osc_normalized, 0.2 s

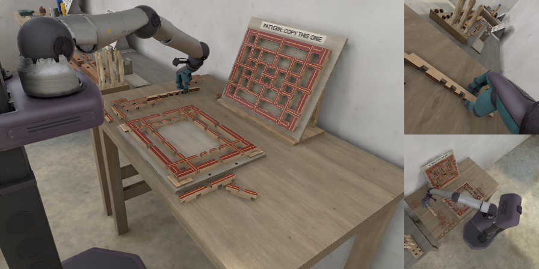R 655 383 834, 0 0 -100, 1 100 0, 14, tips 15 30 124, 24 60 125, 6 59 125, -10 40 58, -21 40 53. Base. Camera -53 -769 1377, 50 70 -50, 82 -57 3

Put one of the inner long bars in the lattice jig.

[-0.002, -0.005, 0.120, 0.000, 0.002, -0.008, 1.00, 0.000, 0.000, 0.000, 0.000, 0.000, 0.000, 0.000, 0.000, 0.000, 0.002, 0.006, -0.008, -0.003, 0.005, -0.011, 0.000, 0.000, 0.000]
